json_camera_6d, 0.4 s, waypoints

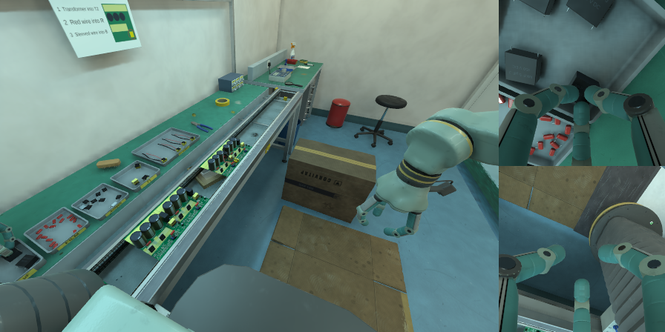R 313 134 460, -1 75 66, -48 57 -66, 41, tips 0 -28 146, 25 14 147, -25 14 146. L -730 251 559, -2 76 65, -80 38 -46, 9, tips 0 12 147, 11 -6 147, -10 -6 147. Base. Head 22 42. Camera 674, 1 -76 -65
{"right": {"position": [0.313, 0.134, 0.460], "rotation": [0.876, 0.324, -0.357, -0.482, 0.573, -0.663], "gripper": 0.041, "thumb": [0.000, -0.028, 0.146], "index": [0.025, 0.014, 0.147], "middle": [-0.025, 0.014, 0.146]}, "left": {"position": [-0.730, 0.251, 0.559], "rotation": [0.598, 0.527, -0.604, -0.801, 0.377, -0.465], "gripper": 0.009, "thumb": [0.000, 0.012, 0.147], "index": [0.011, -0.006, 0.147], "middle": [-0.010, -0.006, 0.147]}, "base": [0.000, 0.000, 0.000], "head": [0.385, 0.734]}

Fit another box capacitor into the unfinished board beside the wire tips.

{"right": {"position": [0.313, 0.134, 0.460], "rotation": [0.876, 0.325, -0.356, -0.482, 0.572, -0.664], "gripper": 0.041, "thumb": [0.000, -0.028, 0.146], "index": [0.025, 0.014, 0.147], "middle": [-0.025, 0.014, 0.146]}, "left": {"position": [-0.729, 0.254, 0.563], "rotation": [0.597, 0.529, -0.603, -0.802, 0.376, -0.465], "gripper": 0.009, "thumb": [0.000, 0.012, 0.147], "index": [0.011, -0.006, 0.147], "middle": [-0.011, -0.006, 0.146]}, "base": [0.000, 0.000, 0.000], "head": [0.384, 0.734]}
